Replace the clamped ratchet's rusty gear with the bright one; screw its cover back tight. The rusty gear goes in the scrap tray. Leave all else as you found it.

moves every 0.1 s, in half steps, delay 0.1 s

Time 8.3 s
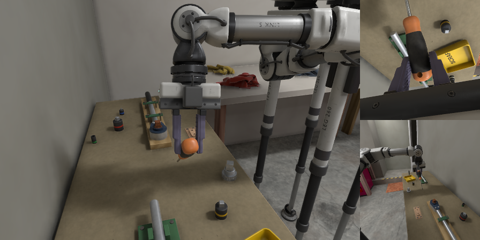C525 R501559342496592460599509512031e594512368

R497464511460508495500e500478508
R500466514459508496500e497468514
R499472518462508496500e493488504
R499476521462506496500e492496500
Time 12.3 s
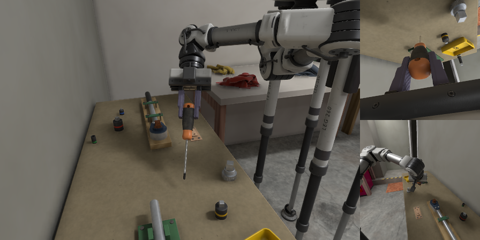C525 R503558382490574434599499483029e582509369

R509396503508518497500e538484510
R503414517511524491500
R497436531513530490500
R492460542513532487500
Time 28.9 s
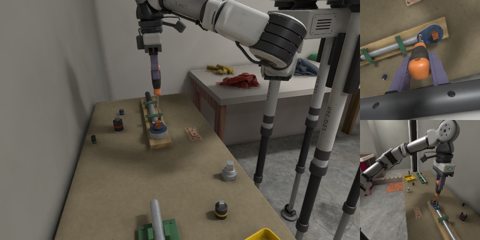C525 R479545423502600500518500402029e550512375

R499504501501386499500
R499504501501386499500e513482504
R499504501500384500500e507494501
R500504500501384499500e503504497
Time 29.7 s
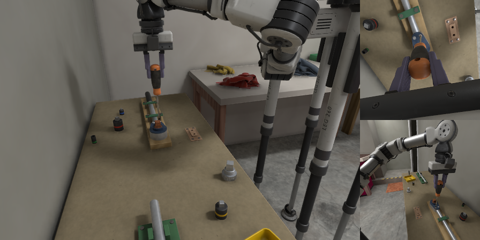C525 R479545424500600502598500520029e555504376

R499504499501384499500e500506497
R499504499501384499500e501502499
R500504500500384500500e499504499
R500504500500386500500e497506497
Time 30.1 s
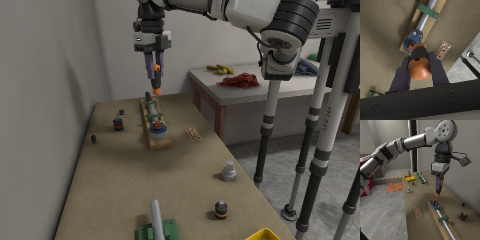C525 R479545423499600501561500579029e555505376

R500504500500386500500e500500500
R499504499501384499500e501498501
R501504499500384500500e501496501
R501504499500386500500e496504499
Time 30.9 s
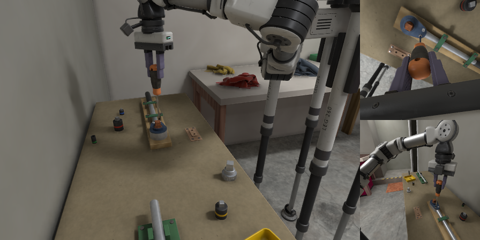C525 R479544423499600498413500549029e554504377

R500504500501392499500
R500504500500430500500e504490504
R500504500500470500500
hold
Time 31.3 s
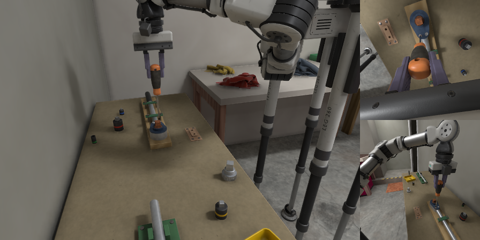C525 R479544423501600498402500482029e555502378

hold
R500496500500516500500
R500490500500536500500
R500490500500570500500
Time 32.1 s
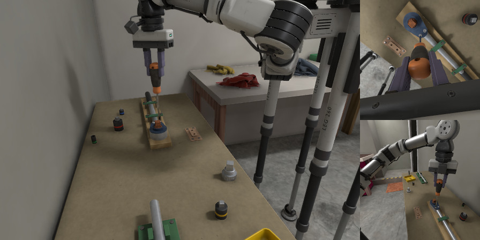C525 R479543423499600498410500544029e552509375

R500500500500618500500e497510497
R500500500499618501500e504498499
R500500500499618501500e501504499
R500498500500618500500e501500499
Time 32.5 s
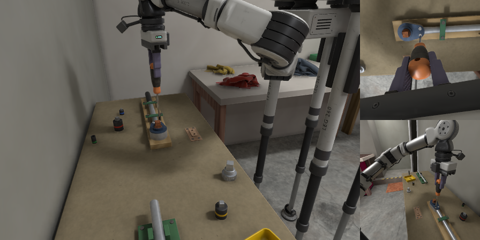C525 R479543423498600499472500596029e551512374

R499500501500618500500e499506499
R500500500500618500500e500500500
R501500501500618500500e503498500
R500500500500618500500e500500500
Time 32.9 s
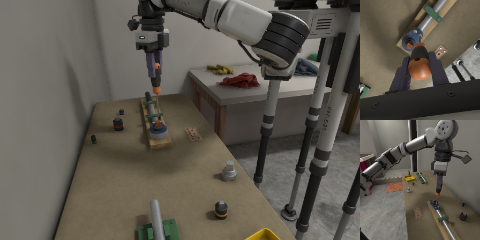C525 R479543423498600501553500585029e551513374

R500500500500618500500e500500500
R500500500500618500500e497504500
R501498501500616500500e500494503
R500500500500618500500e494504500
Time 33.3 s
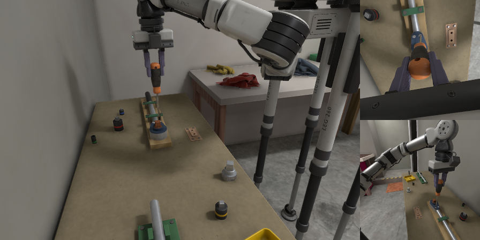C525 R479543423500600502596500528029e551513374

R500500500499618501500e499498501
R500500500499618501500e499498501
R501500499500618500500e500494503
R500498500500618500500e496500501
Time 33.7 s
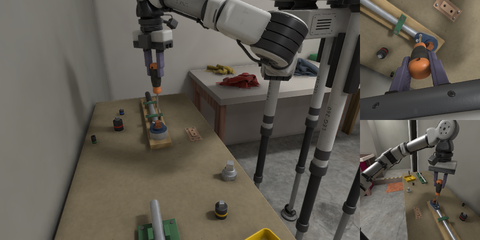C525 R479543424501600501579500439029e550513375

R500500500500610500500e499496501
R500500500499572501500
hold
hold
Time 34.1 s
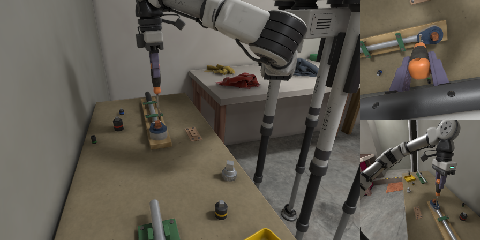C525 R479543423502600501519500402029e550512375

R500500500500500500500
hold
R500500500500502500500
R501500501500512500500
R501502501500522500500
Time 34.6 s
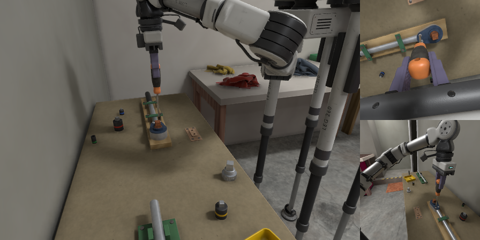C525 R479543423502600500517500401029e550512375

R500506500500518500500
R500510500501500499500
R500508500501456499500e511482503
R501504501501414499500
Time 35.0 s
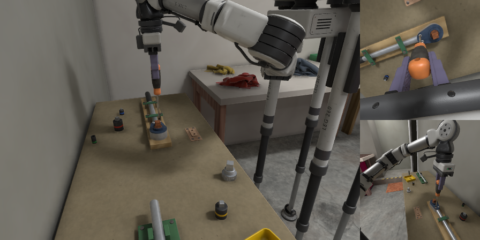C525 R479544423502600500511500401029e549514374

R500504503501390499500
R499504501501386499500
R499504501501386499500e516474507
R499502501501386499500e511486503
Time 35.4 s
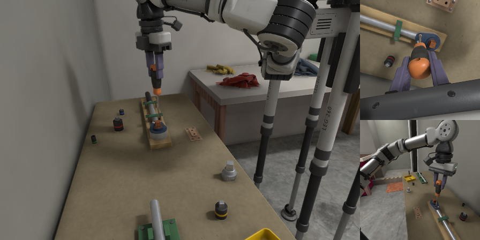C525 R479544424501600501576500435029e553506376

R500502500501386499500e503502497
R500502500503386500500e503504497
R500502500503386500500e503504497
R500502500501386499500e500506497
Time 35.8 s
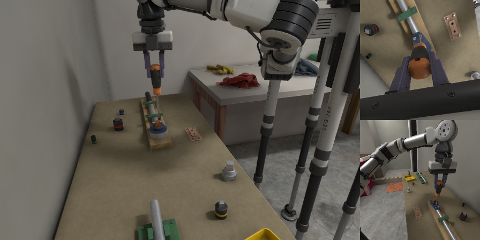C525 R479544424499600502599500510029e555505376

R499502501501386499500e501502499
R500502500500386500500e497506497
R500502500500386500500e503496500
R500502500501386499500e500500500
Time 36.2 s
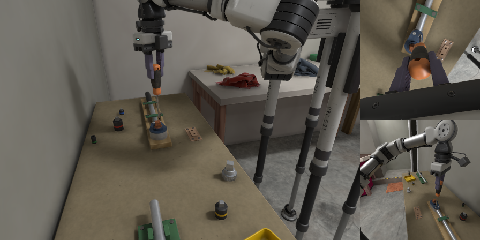C525 R479544424498600500561501579029e555505376

R500502500501386499500e501496501
R500502500501386499500e497502500
R500502500500386500500e496504499
R500502500500386500500e499500501
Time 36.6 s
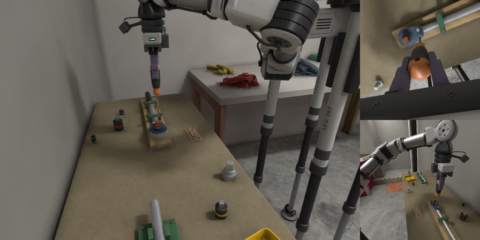C525 R479544423498600499485500599029e555504376

R500502500501386499500e499498501
R500502500501386499500e500494503
R500502500501386499500e496504499
R501502501500386500500e500496503
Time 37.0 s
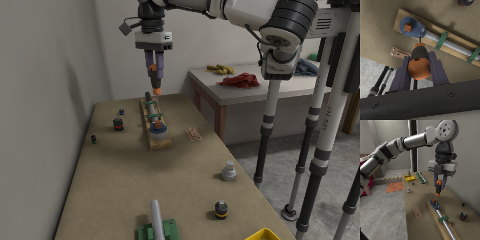C525 R479544423499600498418500558029e554504377

R501502501500386500500e499500501
R500502500501394499500e501494504
R500504500501430499500
hold
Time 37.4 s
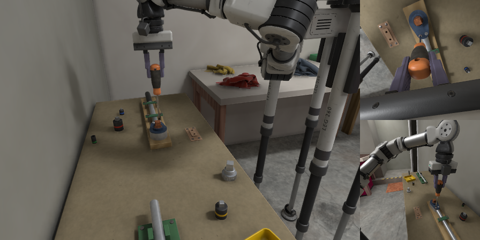C525 R479544423501600498401500485029e554503377

hold
hold
R500496500501516499500
R500492500501536499500
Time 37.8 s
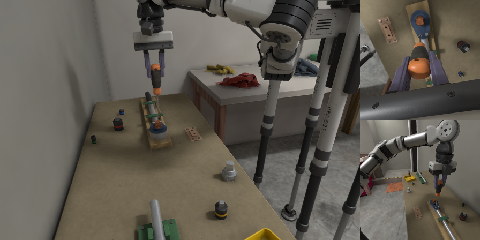C525 R479544423500600498402500480029e555502378

R500492500500570500500
R500496500500598500500
R500498500500614500500e480550483
R499500499500618500500
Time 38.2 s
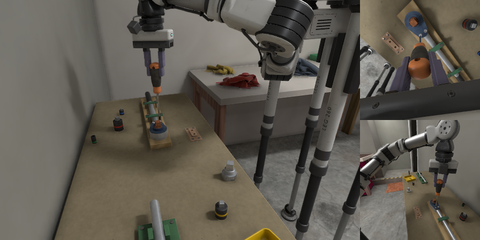C525 R479543423500600498406501534029e553507376

R500500500500618500500e493522493
R500500500500618500500e500506497
R500498500499618501500e506496500
R500500500499618501500e500506497
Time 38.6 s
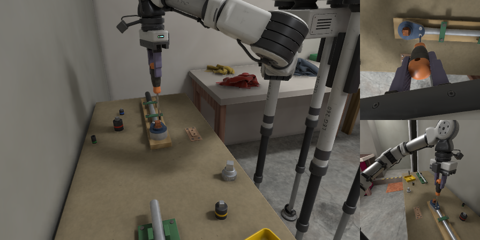C525 R479543423499600499463500593029e550513374

R500500500500618500500e501502499
R500500503500618500500e503496500
R500500500500616500500e503498500
R500500500500618500500e500500500
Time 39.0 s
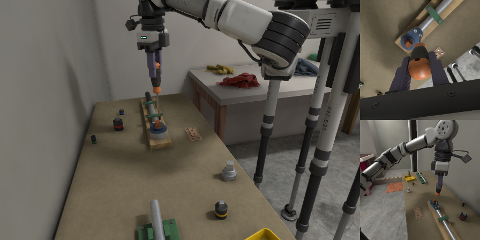C525 R479543424498600500534500594029e551513374

R500500500500618500500e497504500
R501500501500618500500e501496501
R501500501500618500500e497504500
R500498500500618500500e499498501
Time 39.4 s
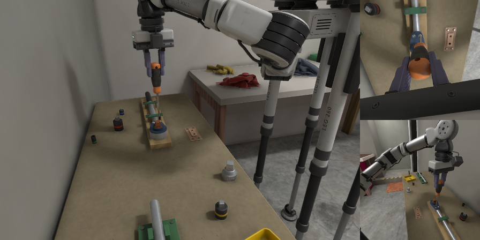C525 R479543424500600502596500528029e551513374

R500500500500618500500e496500501
R500500500499618501500e500492503
R500500500499618501500e496502501
R501498499500618500500e496500501
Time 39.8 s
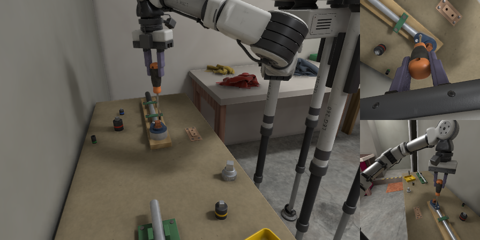C525 R479543424501600502585500447029e550513374

R500500500500618500500e500494503
R500500500500610500500e500492503
R500500500500572500500
hold
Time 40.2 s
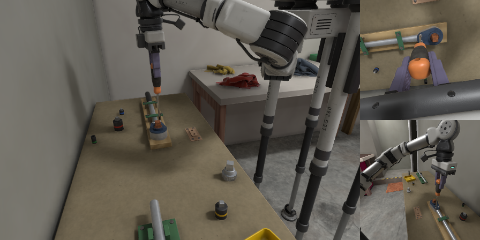C525 R479543424502600501523500403029e550512375

hold
hold
R501498499499512501500
R500498497499522501500
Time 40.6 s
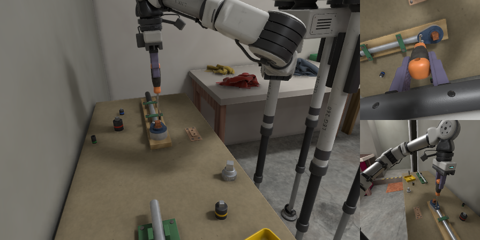C525 R479543424502600501517500401029e549513375

R499500499500518500500
R499504499
R500508500
R500512500
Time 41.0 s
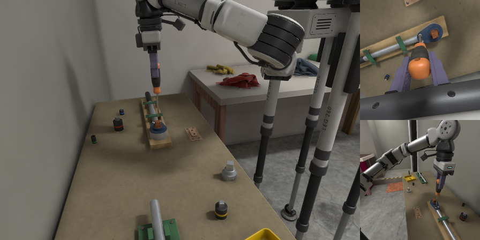C525 R479543423502600500507500400029e549514375

hold
hold
R500504500500456500500
R500504500500412500500
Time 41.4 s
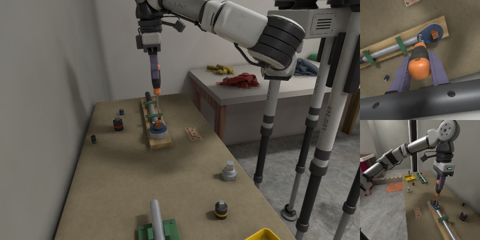C525 R479544423502600500509500400029e549514374

R500504500500388500500e526456508
R497504500500386500500
R497504500500384500500
R497504500500384500500e513482504
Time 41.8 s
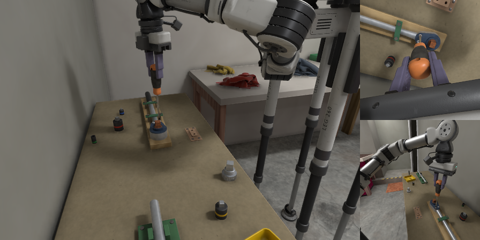C525 R479544423501600502576500435029e553507376

R499504499500384500500e504500499
R499504499500384500500e503502497
R499504499500384500500e501506496
R500504500500384500500e503502497
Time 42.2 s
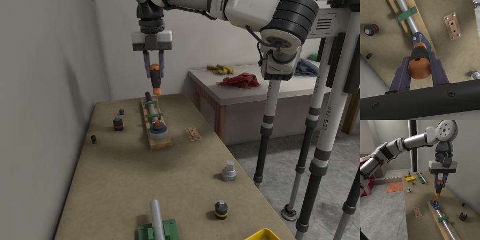C525 R479544423500600502600500510029e555505376

R499504499500384500500e501504499
R499504499500384500500e500506497
R499504499500386500500e500500500
R499504499500386500500e501496501
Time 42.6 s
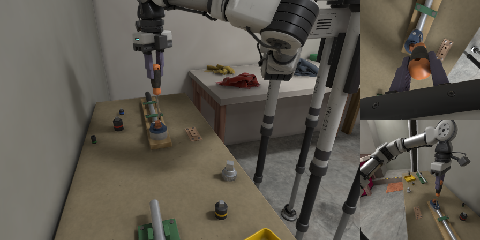C525 R479544423499600501561500579029e555505376

R499504499500384500500e503492503
R500504500500384500500e497502500
R500504500500384500500e499500501
R500504500500384500500e497504500
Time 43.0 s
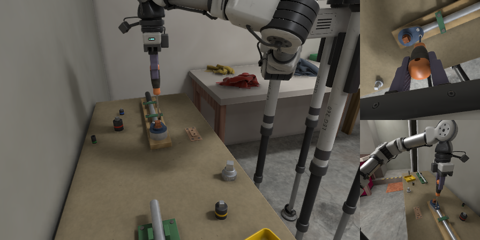C525 R479544423498600500486500599029e555504376

R499504499500384500500e500494503
R499504499500386500500e499498501
R500504500500384500500e497502500
R500504500500384500500e499500501
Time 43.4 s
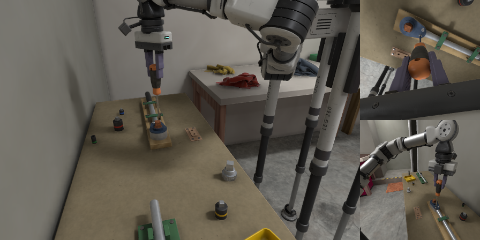C525 R479544423499600499425500566029e555504377

R500504500500384500500e499498501
R500504500500392500500e499498501
R499504499500430500500
R499504499500470500500
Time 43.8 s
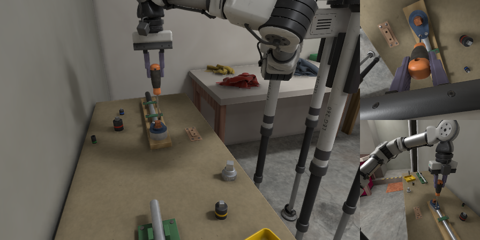C525 R479544423500600498400500492029e554504377

hold
hold
R499496499500516500500
R499492499500536500500
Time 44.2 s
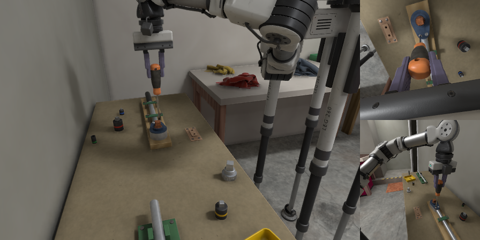C525 R479544423501600498402500480029e554503377

R500492500500570500500
R499496501499598501500
R499498501499614501500e476548487
R500500500500616500500e486532492
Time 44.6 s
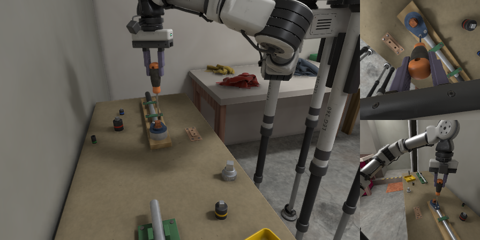C525 R479543423500600498403500525029e552507376

R500500500499618499500e494518494
R500500500499618501500e501502499
R499500501500618500500e501502499
R500500500500616500500e504500499
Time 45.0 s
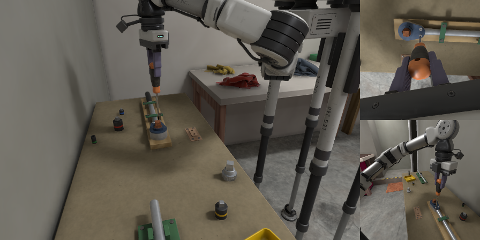C525 R479543423498600499463500593029e550512375

R500500500500618500500e500506497
R501500501500618500500e500506497
R501500501500618500500e499506499
R500500500500618500500e504494501
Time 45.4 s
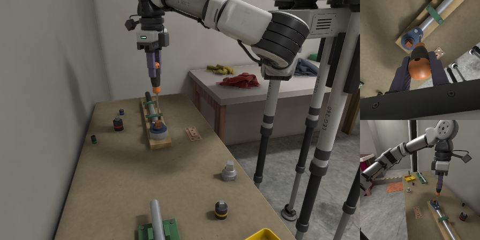C525 R479543423498600501544500590029e550513374

R500498500500618500500e499504499
R500498500500618500500e500498500
R500500500500618500500e497502500
R500500500499618501500e501496501
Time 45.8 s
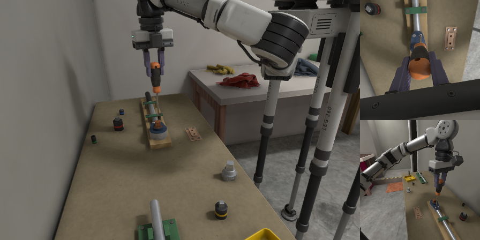C525 R479543423500600502596500528029e550513374

R501500501500618500500e497504500
R501500501500618500500e499498501
R500500500500618500500e500494503
R500500500499618501500e499496501
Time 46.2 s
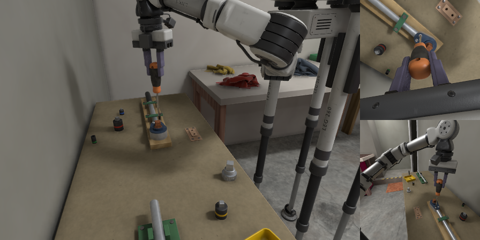C525 R479543423501600502585500447029e550513374

R501500499499618501500e497496503
R500500500500610500500e496500501
R500500500500570500500
R500498500500528500500
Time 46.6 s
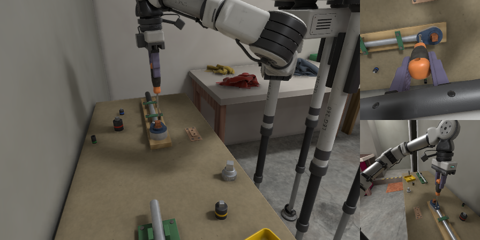C525 R479543423502600501530500404029e550512375

hold
hold
R500502500500512500500
R500504500500522500500
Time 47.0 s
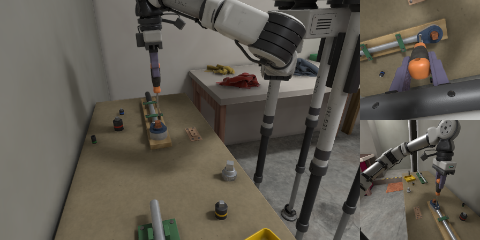C525 R479543423502600501517500401029e549513375

R500508500500518500500
R500510500500500500500
R500508500500458500500
R500504500500414500500e521468504
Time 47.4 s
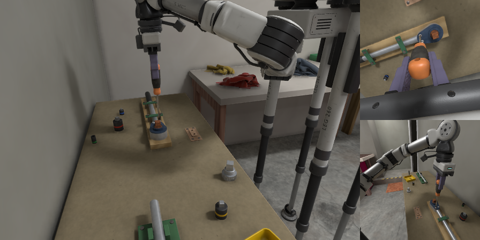C525 R479544423502600501511500401029e549515374

R499504501500390500500
R499504501500386500500
R499504501500384500500
R499504499500384500500e514482503
